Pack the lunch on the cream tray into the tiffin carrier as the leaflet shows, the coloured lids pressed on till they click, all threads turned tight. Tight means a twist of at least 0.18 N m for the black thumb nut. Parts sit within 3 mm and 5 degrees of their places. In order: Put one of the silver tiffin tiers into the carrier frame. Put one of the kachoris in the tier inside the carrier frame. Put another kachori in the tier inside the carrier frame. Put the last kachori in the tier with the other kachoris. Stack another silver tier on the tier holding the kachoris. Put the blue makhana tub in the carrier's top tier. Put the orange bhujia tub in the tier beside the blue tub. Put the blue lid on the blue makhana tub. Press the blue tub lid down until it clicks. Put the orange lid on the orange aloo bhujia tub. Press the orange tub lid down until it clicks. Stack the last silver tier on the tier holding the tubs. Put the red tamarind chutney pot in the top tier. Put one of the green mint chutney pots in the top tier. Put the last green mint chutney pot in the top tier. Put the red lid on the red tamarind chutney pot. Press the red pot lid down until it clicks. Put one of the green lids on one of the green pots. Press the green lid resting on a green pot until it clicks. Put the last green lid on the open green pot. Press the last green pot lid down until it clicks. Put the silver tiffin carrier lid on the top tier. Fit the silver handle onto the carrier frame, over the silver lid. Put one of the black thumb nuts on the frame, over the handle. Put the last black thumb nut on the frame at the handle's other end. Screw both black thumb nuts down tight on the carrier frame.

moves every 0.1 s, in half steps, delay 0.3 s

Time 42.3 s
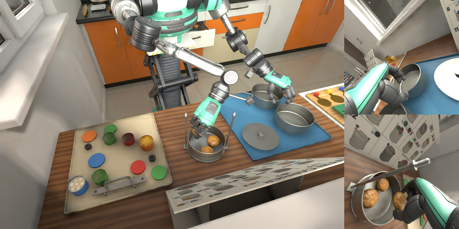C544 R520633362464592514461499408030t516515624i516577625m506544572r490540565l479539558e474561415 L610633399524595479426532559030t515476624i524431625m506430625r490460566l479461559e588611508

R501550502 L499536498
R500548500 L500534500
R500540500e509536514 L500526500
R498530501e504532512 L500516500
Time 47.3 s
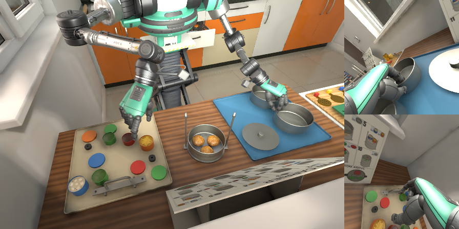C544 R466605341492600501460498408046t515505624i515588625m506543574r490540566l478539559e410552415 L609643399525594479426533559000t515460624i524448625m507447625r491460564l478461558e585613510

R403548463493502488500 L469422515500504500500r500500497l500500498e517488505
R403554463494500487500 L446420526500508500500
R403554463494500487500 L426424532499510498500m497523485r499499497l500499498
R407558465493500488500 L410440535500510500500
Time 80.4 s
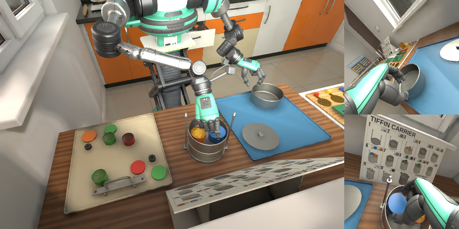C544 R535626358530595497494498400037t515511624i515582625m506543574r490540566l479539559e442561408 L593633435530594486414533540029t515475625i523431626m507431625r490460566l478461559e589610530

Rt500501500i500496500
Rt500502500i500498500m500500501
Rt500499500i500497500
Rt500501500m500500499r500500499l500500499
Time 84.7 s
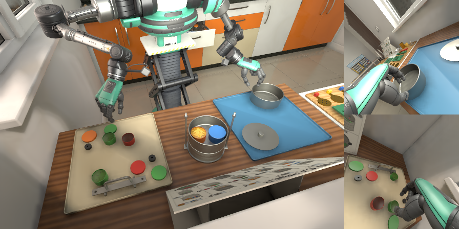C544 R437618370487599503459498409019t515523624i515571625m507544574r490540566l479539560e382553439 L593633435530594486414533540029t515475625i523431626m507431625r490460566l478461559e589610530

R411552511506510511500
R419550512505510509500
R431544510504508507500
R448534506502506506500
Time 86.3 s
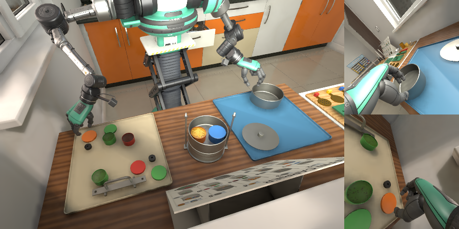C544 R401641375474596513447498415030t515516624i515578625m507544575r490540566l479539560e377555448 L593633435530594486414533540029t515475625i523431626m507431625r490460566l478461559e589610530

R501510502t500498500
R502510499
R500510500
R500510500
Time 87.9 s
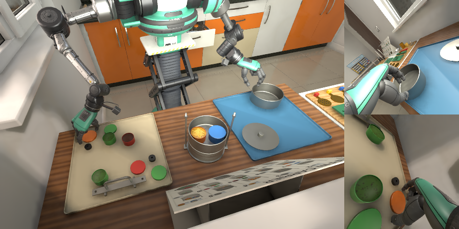C544 R402650375475596514447499415051t514502624i515591626m507544575r490540566l479539560e379557444 L593633435530594486414533540029t515475625i523431626m507431625r490460566l478461559e589610530

R498498501i500496500
R498498501498500501500t501506500i500496500
R500498500t501506500i500496500
Rt500505500i500496500
Rt500505500i500496500
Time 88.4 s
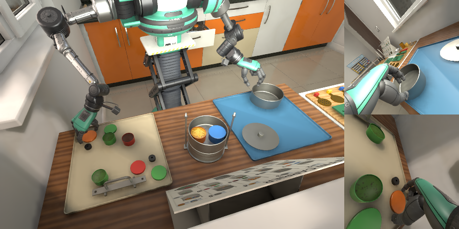C544 R401650376475596514447499415045t515506624i515588626m507544575r490540566l479539560e379557444 L593633435530594486414533540029t515475625i523431626m507431625r490460566l478461559e589610530

Rt500501500i500499500
Rt500501500i500498500m500500498r500500499l500500499
Rl500500498
Rt501502500m500500497r500501498
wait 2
Rt500502500
hold
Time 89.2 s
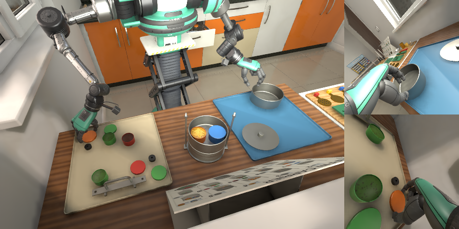C544 R401650376474596514447498415040t515510624i515585625m507544572r490541564l479539558e379557444 L593633435530594486414533540029t515475625i523431626m507431625r490460566l478461559e589610530

hold
R500496500
R504480499
R512464498500498500500
R530448496500494500500
R553438493500490500500
R574430489501488502500
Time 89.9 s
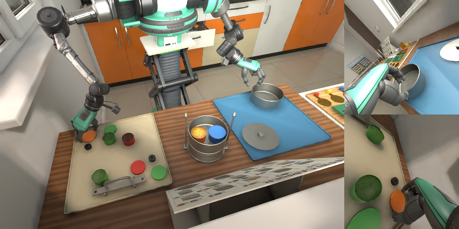C544 R402647375474596514448498415040t515510624i515585625m507544571r490541564l479539558e379556445 L593633435530594486414533540029t515475625i523431626m507431625r490460566l478461559e589610530

R584430489501486502500
R590434486500486500500
R590438486500488500500
R591440485500488500500
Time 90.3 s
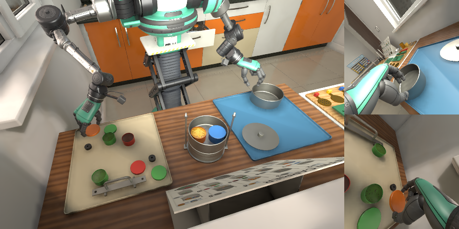C544 R414634374473596512454498411040t515510624i515585625m507544571r490541564l479539558e380555442 L593633435530594486414533540029t515475625i523431626m507431625r490460566l478461559e589610530

R594444485500488500500e539486447
R597448486500488500500e550488444
R597448486500488500500e555490444
R598452487502488499500e559486446
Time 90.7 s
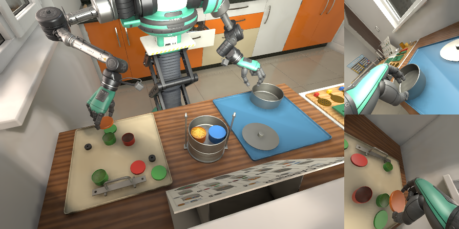C544 R433621371472596509463498407040t515510624i515585625m507544571r490541564l479539558e387554433 L593633435530594486414533540029t515475625i523431626m507431625r490460566l478461559e589610530

R600456486502486499500
R603456483500486500500
R602460486500486500500
R604462485500486500500
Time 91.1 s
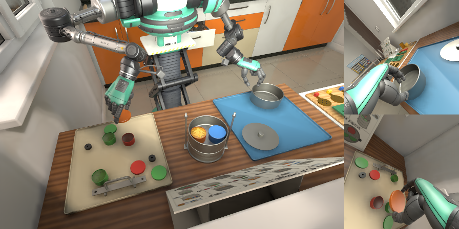C544 R454611368472596507471498404040t515510624i515585625m507544571r490541564l479539558e399551421 L593633435530594486414533540030t515475625i523431626m507431625r490460566l478461559e588610530

R604466485499488498500e581482463
R604470485499486498500
R607476485500486500500
R608482484500486500500
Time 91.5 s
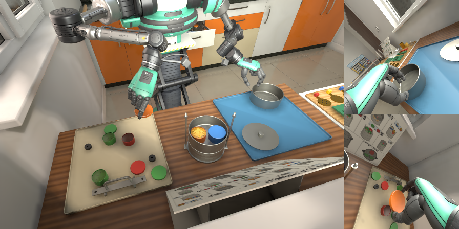C544 R476602365471596504481499402040t515510624i515585625m507544571r490541564l479539558e416549412 L593633435530594486414533540030t515475625i523431626m507431625r490460566l478461559e589610530

R609492485499484498500
R607504485499482498500e590502491
R600522486499484498500e586502497
R574550489497488500500
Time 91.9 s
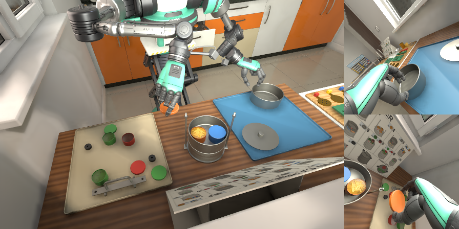C544 R499598361470595502491499400040t515510624i515585625m507544571r490541564l479539558e435548408 L593633435530594486414533540030t515475625i523431626m507431625r490460566l478461559e589610530

R543574493497492500500
R516582495
R502572496499498498500
R497554500
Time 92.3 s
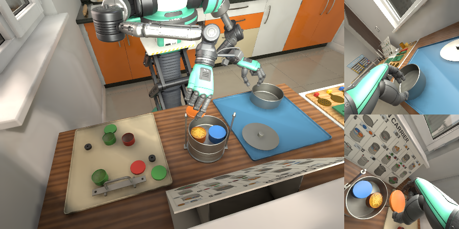C544 R518604359470595498501498400040t515510624i515585625m507544571r490541564l479539558e450551408 L593633435530594486414533540030t515475625i523431626m507431625r490460566l478461559e589610530

R498536501
R500518500
R500506500
hold
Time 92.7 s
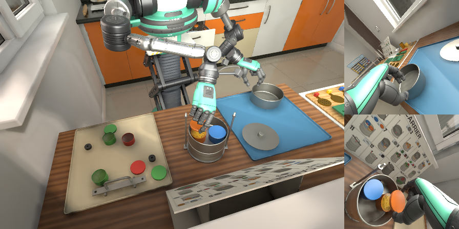C544 R519618358470595497502498400040t515510624i515585625m507544571r490541564l479539558e451557408 L593633435530594486414533540030t515475625i523431626m507431625r490460566l478461559e589610530

hold
R498510501502500499500 L503514500
R498522501 L504530502500498503500
R498528501 L503538500
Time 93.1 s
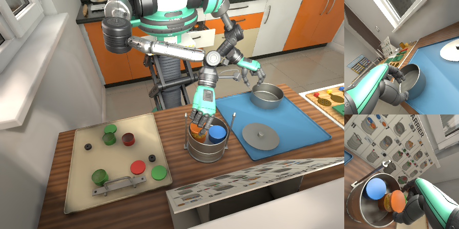C544 R519620358470595497502498400040t515510624i515585625m507544571r490541564l479539558e451558408 L593633435530594486414533540030t515475625i523431626m507431625r490460566l478461559e589610530

R501526502 L502536499
R500522500 L500532500
R500516500e506502501 L501524502
R500508500t499502500 L500514500
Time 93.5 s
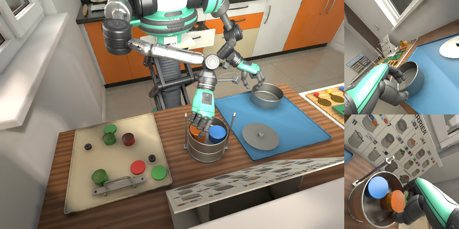C544 R519624358471596498502498400040t515510624i515585625m507544571r490541564l479539558e452560409 L593639435529595486414532539030t515475625i523431626m507431625r490460566l478461559e587611532

R500502500 L500504500
hold
Rt500502500
hold
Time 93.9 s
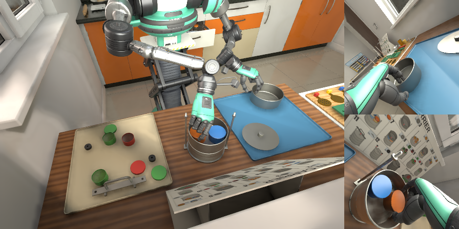C544 R519627358471596498502498400040t515510624i515585625m507544571r490541564l479539558e452561409 L593644435529595486414532539030t515475625i523431626m507431625r490460566l478461559e586611532

hold
Rt500501500i500499500
Rt499500500i500499500
Rt500499500i500501500
Rt500498500i500502500
Rt500498500
Rt500498500i500502500
R500494500t501498500i500501500m500500501r500500501l500500501
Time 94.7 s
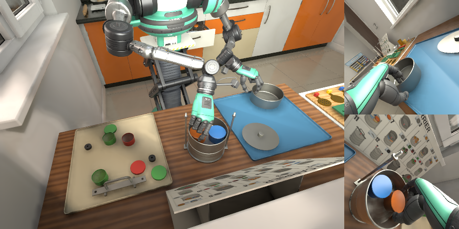C544 R519627358471596498502498400041t514509624i515586625m507544571r490541564l479539558e452561409 L593643435529595486414532539030t515475625i523431626m507431625r490460566l478461559e587611532

R500486500m500500502r500500502
R500486500
R498492501m500500502l500500501
hold
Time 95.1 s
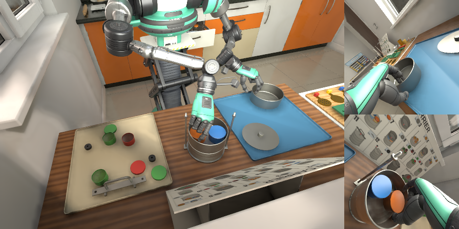C544 R519626358471596498502498400044t515507624i515587625m507544572r490541565l478539558e452560409 L593643435529595486414532539030t515475625i523431626m507431625r490460566l478461559e587611532

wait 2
Rt500506500i500495500l501500500
Rt500512500i500489500
Rt500512500i500489500
Rt500510500i500488500
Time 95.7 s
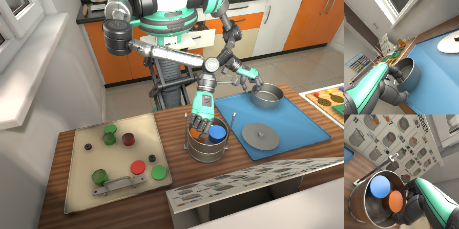C544 R518625358471596498502498400044t515507624i515587625m507544574r490541566l478539559e452560409 L593643435529595486414532539030t515475625i523431626m507431625r490460566l478461559e587611532

Rt500499500i500498500
Rt500499500i500498500m500500499r500500499l500500499
Rt500501500i500497500m500499500r500499500l500500501
Rt500504500l500500501
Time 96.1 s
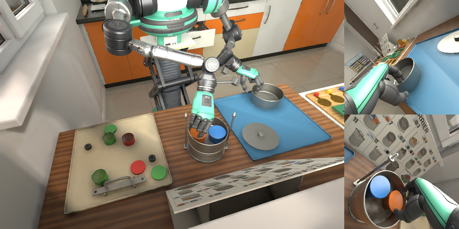C544 R518625358471596498502498400025t515519624i515574626m507544574r490541566l479539559e452560409 L593643435529595486414532539030t515475625i523431626m507431625r490460566l478461559e587611532

Rt500505500m500500501l500500501
Rt500501500
Rt500501500i500497500m500500499r500500499l500500499
Rt500501500i500499500m499500500r500501500
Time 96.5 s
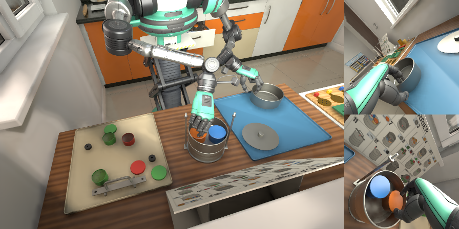C544 R518625358471596498502498400022t515520624i515571626m507543574r490540566l479539560e452560409 L593643435529595486414532539030t515475625i523431626m507431625r490460566l478461559e587611532

R500504500t500502500i500498500m500500499
R502510499t500502500i500501500m500500501r500500501
R502516499
R500522500501502502500
R499528498t502502500
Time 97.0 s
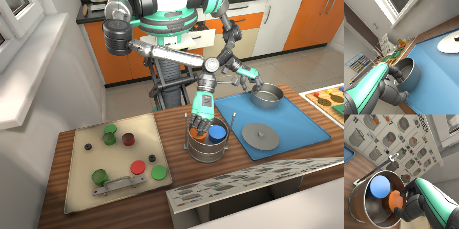C544 R519626358471596498502498400019t515522624i515569626m506543574r490541566l479539559e452560409 L593643435529595486414532539030t515475625i523431626m507431625r490460566l478461559e587611532

R499534498
R499536498i500502500
Rt505503500
Rt506503501
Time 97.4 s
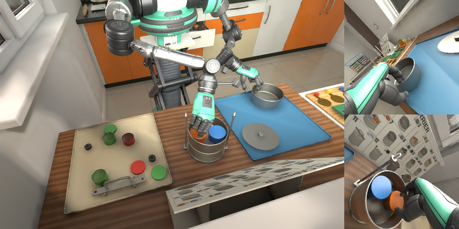C544 R519626358471596498501498400020t512521624i515569625m507543574r490540566l479539559e454561409 L593643435529595486414532539030t515475625i523431626m507431625r490460566l478461559e587611532

R496534498t506502501
Rt505502500i501500500m500500498r500500499
R496524498t505506499i501495500r500500498l500500499 Lt500493500i500506500m500505500
R496506498t505511498i502491499m500500497r500500497l501500497
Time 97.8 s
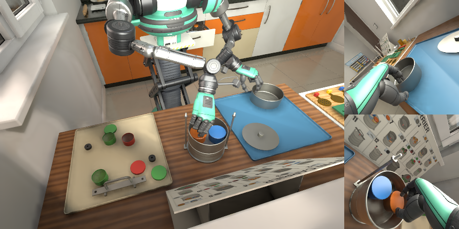C544 R519627358471596498501498400020t510522624i514569625m507543575r490540566l479539559e454561409 L593643435529595486414532539030t515475625i523431626m507431625r490460566l478461559e586611532

R494476499500498500500t506517497i503485497m500500497r500500497 Li500506500m500505500
R494438499500496500500t504516497i503484496m500500497r500500497e482464494 Lt500494500i500506500m500505500
R491406502500492497500t501492502i499508502m500500502r500500502l500500502e471448493 Lt500495500i500506500m500505500
R482396507500488497500t499487503m500500502r500500502 Lt500495500i500506500m500505500
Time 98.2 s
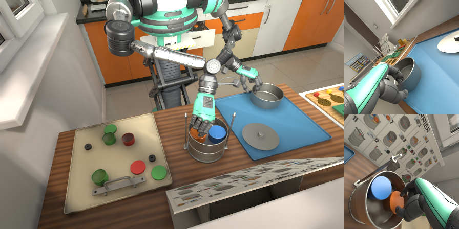C544 R519625358470595498502499400007t515531622i516562624m507543571r490540563l479539557e453561409 L593644435529595486414532539018t515469625i523437626m506436625r490460566l478461559e587611532

R477418506500488497500l500500503 Lt500494500i500506500m500505500
R484460503m500500502r500500502 Lt500494500i500506500m500505500
Lt500494500i500506500m500505500
Lt500498499i500502499m500506500
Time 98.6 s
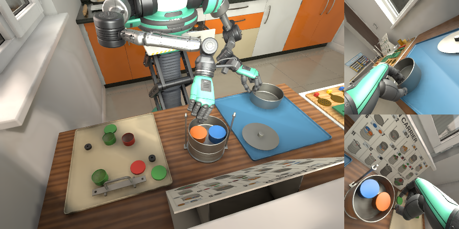C544 R516606359473596496509498400016t515525624i516569626m507543572r490540565l479539559e444551407 L593643435529595486414532539006t515464625i524443626m506441625r490460566l478461559e587611532

R500498500500500500500t500501500 L500500500t501493498i499506498m500502499
R496486501500496500500t500495500i499505500 L498486501t503474489i496516493m499509494r500500498l501500499
R490472503500492497500t500490500i499511500 L497466500500502500500t507457476i495520489m498516489r500500497l501500497
R468466505501484494500t500486500i500514500 L485440491499504498500t510450468i495520489m498522486
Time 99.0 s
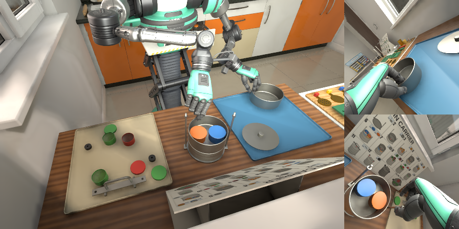C544 R515605359473596496510499400018t515523624i515570626m507543574r490540566l479539560e443550407 L593643435529595486414532539002t514463625i524447627m507446626r490460566l478461559e587611532

R441468510501474494500 L466422481500506500500i495517490r500500497
R416486511502468493500 L448414471500510500500t512454470i495522488m497524485r500500497l501500497e494512443
R402506513502468493500 L435418465500512500500t511455471e489512429
R398524514503470495500 L432424460499514498500r500500497e480512418
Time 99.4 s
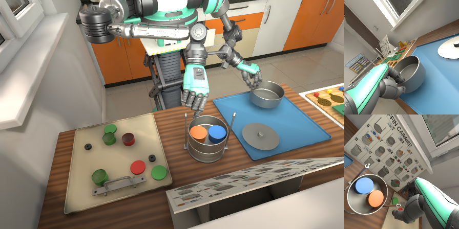C544 R509599360476597493521498402037t515511624i515583626m507543574r490540566l479539560e432548408 L590632433528595485415532541000t512458624i523449626m506445625r491460563l479461557e587612528

R400534514503470495500 L429428457500514500500t511455471r499500497l500500498e472510412
R405544513505472493500 L425432455500514500500e456512412
R408548511505474493500 L422434455498516501500
R409554512503474495500 L419440455500518500500i494523487r500499498l500499499
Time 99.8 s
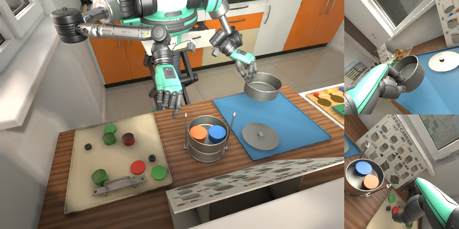C544 R488603362482598489543498410040t515509624i515584626m507543574r490540566l479539560e405551417 L576616424526595483419532550000t512458624i523449626m507445625r491460559l480461554e583615511

R414558511503476495500 L418442453500520500500
R418564510505476496500 L415446450498522501500
R421568510505476496500 L414452449498524501500t512455471m497525484r500498499l500499499
R426570511503478497500 L414458449498526501500
